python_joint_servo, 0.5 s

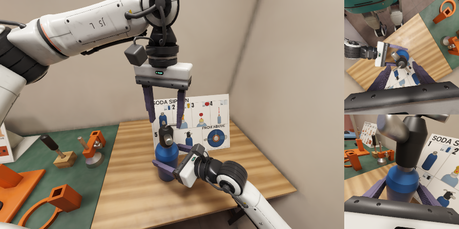R joints 25 16 -49 117 -140 55 -7, 417 134 128, 34 83 -44, 93 -38 0, 93. L joints 115 32 -87 99 -66 103 -111, 411 121 315, -1 0 -100, 2 100 0, 76. Torso joints 318. Base. Camera 153 24 542, 77 23 -60, 28 -96 0
right.servo_j([0.429, 0.284, -0.851, 2.048, -2.435, 0.954, -0.127])
right.gripper.move(0.093)
left.servo_j([2.007, 0.559, -1.511, 1.722, -1.145, 1.796, -1.937])
left.gripper.move(0.076)
torso.move(0.318)
base.move(0.000, 0.000, 0.000)

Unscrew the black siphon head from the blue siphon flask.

right.servo_j([0.425, 0.286, -0.852, 2.046, -2.437, 0.953, -0.129])
right.gripper.move(0.083)
left.servo_j([1.892, 0.598, -1.585, 1.845, -1.261, 1.663, -2.002])
left.gripper.move(0.036)
